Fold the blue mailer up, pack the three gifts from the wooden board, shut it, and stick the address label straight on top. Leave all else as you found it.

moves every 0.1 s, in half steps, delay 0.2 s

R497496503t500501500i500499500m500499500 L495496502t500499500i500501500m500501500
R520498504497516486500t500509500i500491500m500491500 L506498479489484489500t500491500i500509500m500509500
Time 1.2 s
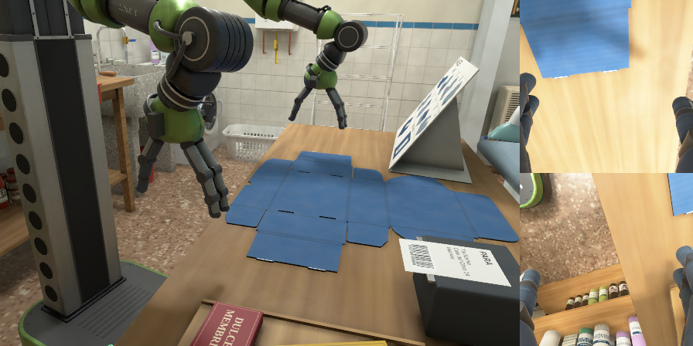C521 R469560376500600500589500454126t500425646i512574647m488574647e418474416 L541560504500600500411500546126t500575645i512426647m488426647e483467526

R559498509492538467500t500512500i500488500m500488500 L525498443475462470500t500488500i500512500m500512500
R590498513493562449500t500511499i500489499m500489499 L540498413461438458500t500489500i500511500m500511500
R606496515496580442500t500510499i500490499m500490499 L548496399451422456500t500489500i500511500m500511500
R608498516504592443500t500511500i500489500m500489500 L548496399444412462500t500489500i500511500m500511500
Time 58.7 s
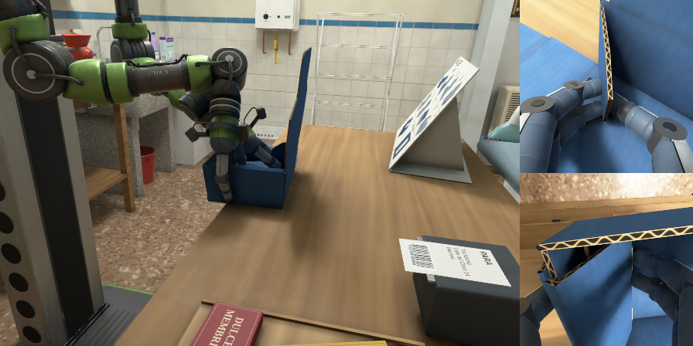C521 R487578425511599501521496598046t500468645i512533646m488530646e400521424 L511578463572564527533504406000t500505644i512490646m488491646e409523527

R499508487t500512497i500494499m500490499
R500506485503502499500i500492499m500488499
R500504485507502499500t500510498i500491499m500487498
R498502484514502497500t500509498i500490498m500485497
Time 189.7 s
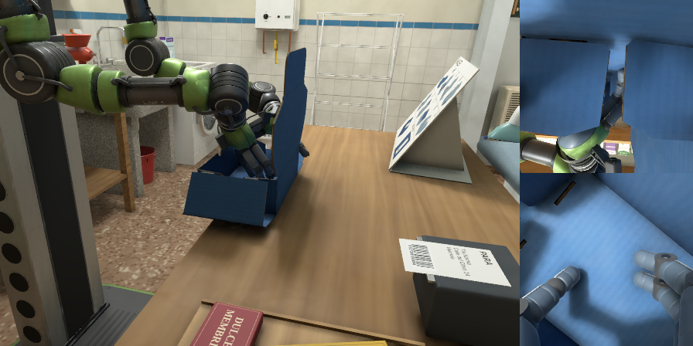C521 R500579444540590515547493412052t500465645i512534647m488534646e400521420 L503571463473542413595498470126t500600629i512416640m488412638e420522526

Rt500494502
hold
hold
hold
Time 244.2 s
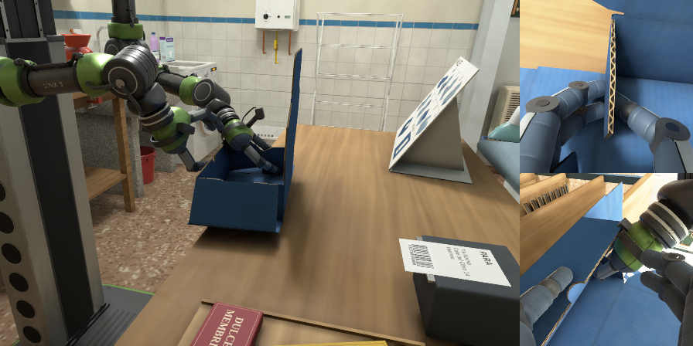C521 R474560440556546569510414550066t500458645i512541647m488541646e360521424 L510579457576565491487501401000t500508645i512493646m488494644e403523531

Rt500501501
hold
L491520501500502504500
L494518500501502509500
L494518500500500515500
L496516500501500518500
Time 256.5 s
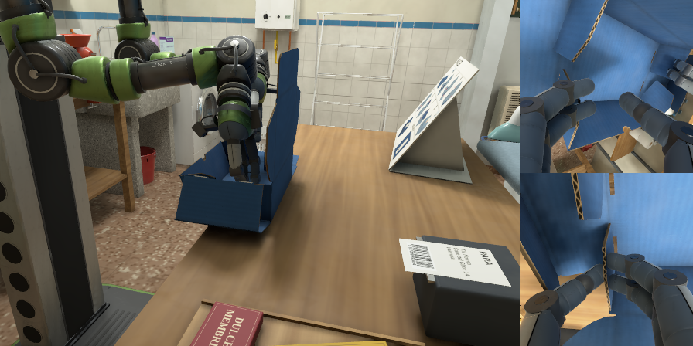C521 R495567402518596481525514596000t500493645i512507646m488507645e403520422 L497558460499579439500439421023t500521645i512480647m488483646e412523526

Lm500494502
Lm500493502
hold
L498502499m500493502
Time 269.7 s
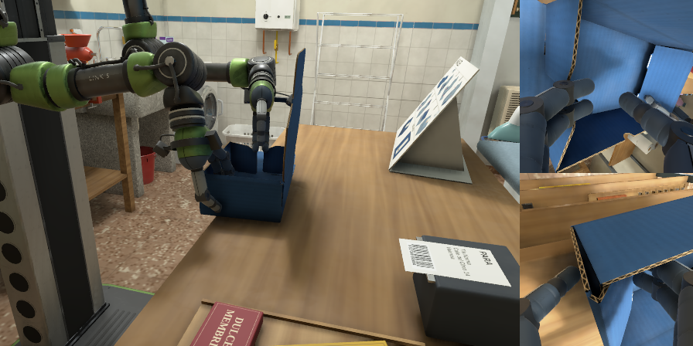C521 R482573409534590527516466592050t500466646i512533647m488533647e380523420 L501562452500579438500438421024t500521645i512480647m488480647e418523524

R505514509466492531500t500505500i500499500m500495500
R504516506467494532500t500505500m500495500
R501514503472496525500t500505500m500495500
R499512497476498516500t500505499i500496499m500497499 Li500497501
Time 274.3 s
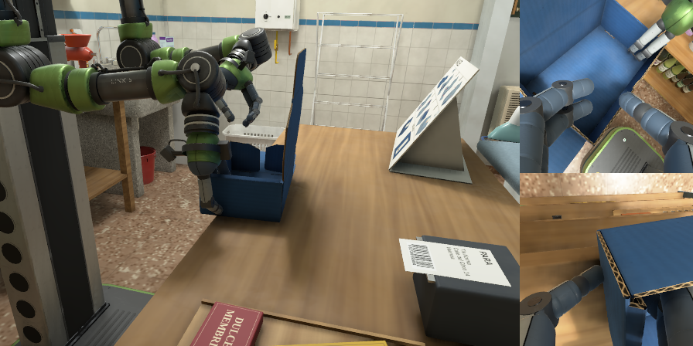C521 R482579406518597516517481597003t500491643i512511644m488511645e388523420 L489548455517569429408486464025t500521645i512480646m488479646e414523526

L520498478510562407500
L520496478515566411500
Rt500513494i500485492m500483491 L522496479518570414500
L522496479520574420500
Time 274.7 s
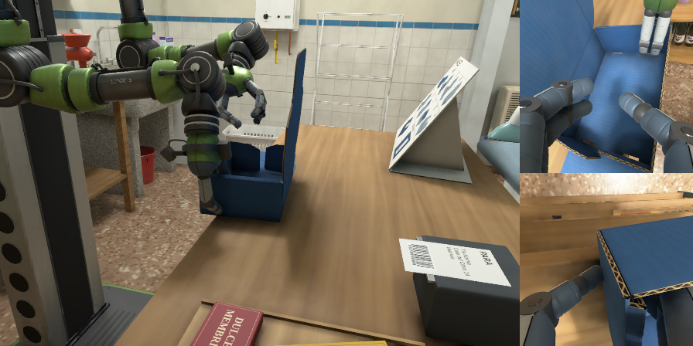C521 R482579406518597515517481597003t500491643i512511644m488511645e388523420 L493547450527557423410543499025t500521645i512480646m488479646e414523525

L524496479524580426500
L526494478526584431500
L528494475528588438500
L532492470527590444500
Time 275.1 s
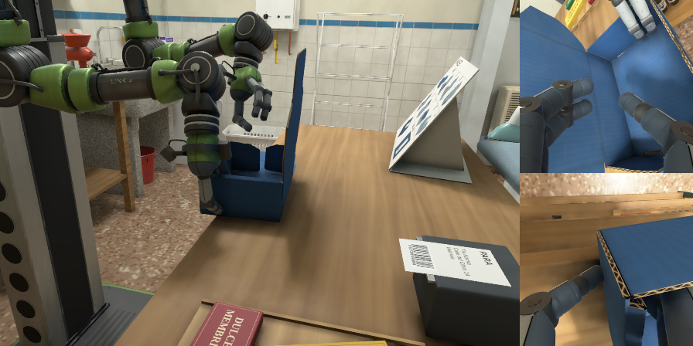C521 R482579406518597515517481597003t500491643i512511644m488511645e388523420 L497547446517555418450576541025t500521645i512480646m488479646e419522522

L539492462520578446500
Rt500512495i500484492m500482491 L544492451508562449500
R497502501 L525500433501536466500
L502506415499516482500
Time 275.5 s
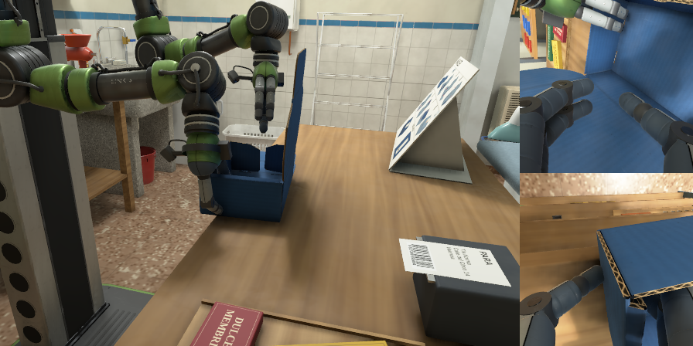C521 R482579406518597515517481597003t500491642i512511644m488511645e388523420 L503546440497564423506577564025t500521645i512480646m488479646e431520515

L485510403
L480512401
L481512399
L482514402
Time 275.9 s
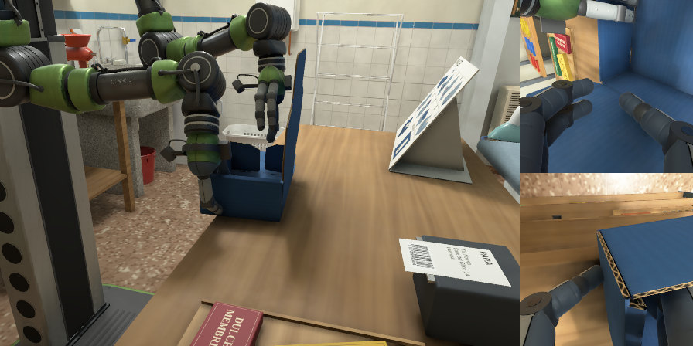C521 R482579406518597515517481597003t500491643i512511644m488511645e388523420 L504547425495564423522576562025t500521645i512480646m488479646e435517508

L483516415
L486520429
L487524441
L489524448
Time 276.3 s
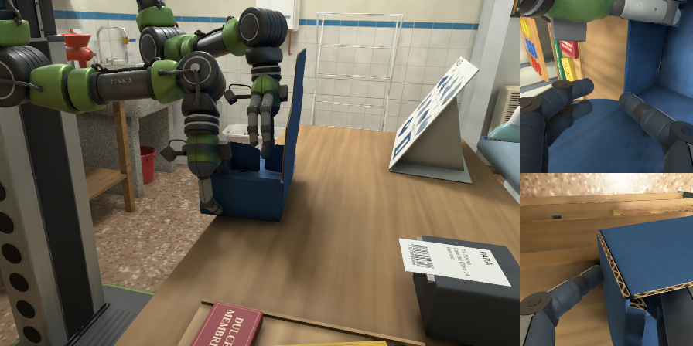C521 R482579406518597516517481597003t500491643i512511644m488511645e388523420 L501550408496564423522576562025t500521645i512480646m488479646e438514500

L491516464
hold
hold
Rt500511496m500482490
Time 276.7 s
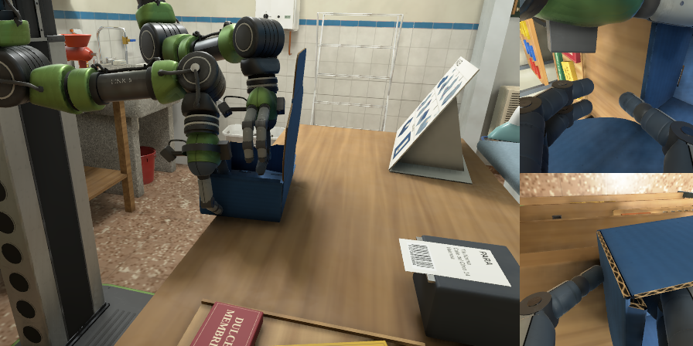C521 R482579406518597516517481597003t500491643i512511644m488511645e388523420 L500554400496564423522576562025t500521645i512480646m488479646e439512495

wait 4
L497498501
hold
hold
L496506505500502500500
L495516507
L496520505500502500500
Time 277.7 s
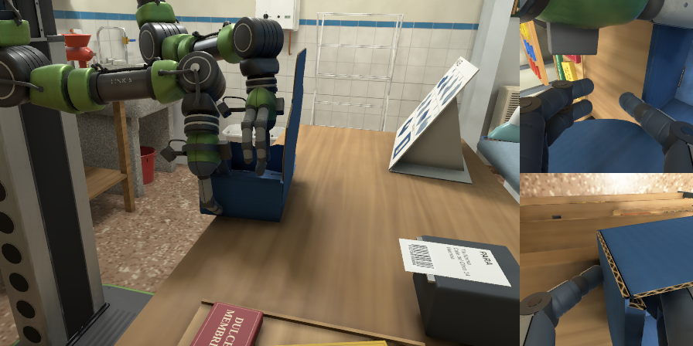C521 R482579406518597516517481597003t500491643i512511644m488511645e388523420 L499554400496564423522576562025t500521645i512480646m488479646e439512495

L497520503
L497518501
L497518501
L497516501t500504501
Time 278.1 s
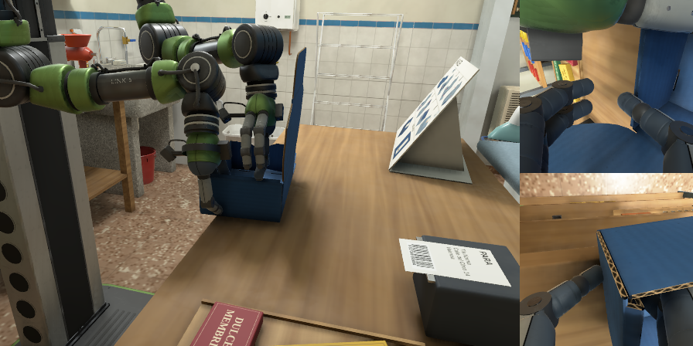C521 R482579406518597516517481597003t500490643i512511644m488511645e388523420 L499557400495564423522576561022t500519645i512480646m488479646e439512495

Lt500507502
Lt500510503
Lt500512504
Lt500514504
Lt500515504
L498510506t500516504
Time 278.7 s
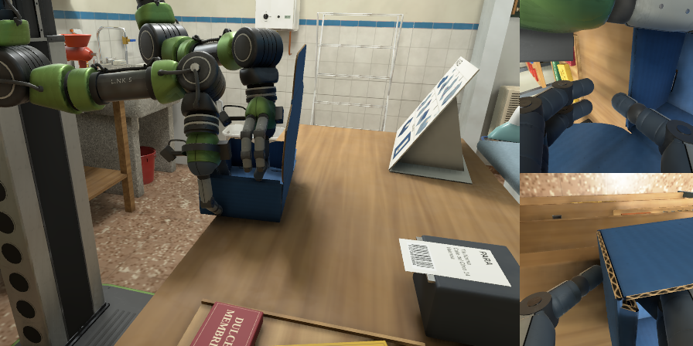C521 R481579406519597516517481597003t500490643i512511644m488511645e388523420 L499558400495564423523576561018t500514643i512480646m488479646e439512495

L498510510t500517504
R497506501 L499516513t500518505
R497508501500502500500 L498522510t500519505
R497510501497502501500 L498528510t500520505
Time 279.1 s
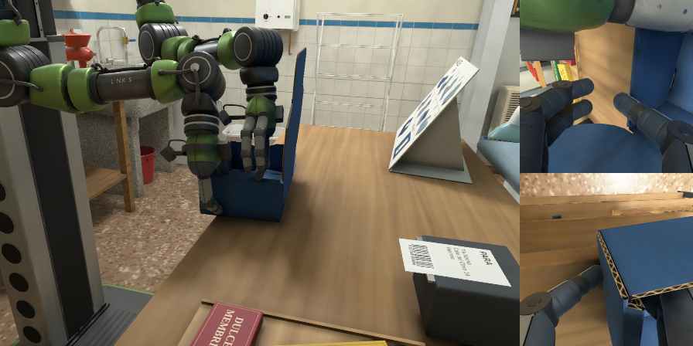C521 R482579406519597516517481597003t500490643i512511644m488511645e388523420 L499558401495564423523576561019t500516643i512480646m488479646e439512496

R497512501t500511496i500483491m500482490 L498530510502500501500t500522505
L497530507t500525505
Lt500528505
Lt500530506
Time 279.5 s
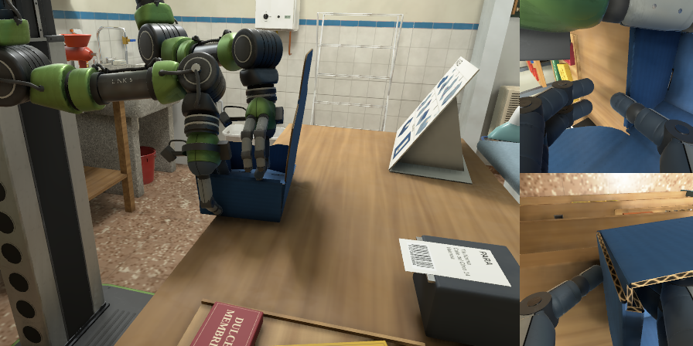C521 R481579406519597514518483597003t500490643i512511644m488511645e388523420 L499559402495563423523576561016t500512643i512480646m488479646e439513496

R496510498 Lt500532506
Lt500534506
Lt500536506
Lt500538505
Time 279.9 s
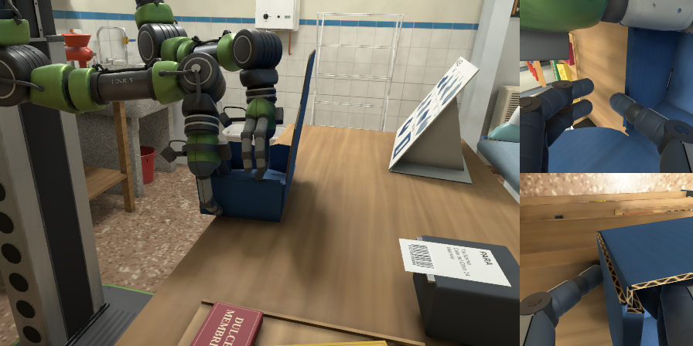C521 R481579406519597514518483597003t500490643i512511644m488511645e388523420 L499559402496563423523576561016t500512643i512480646m488479646e439513496

L498526506t500540505
Lt500541504
hold
R498508499 Lt500540504
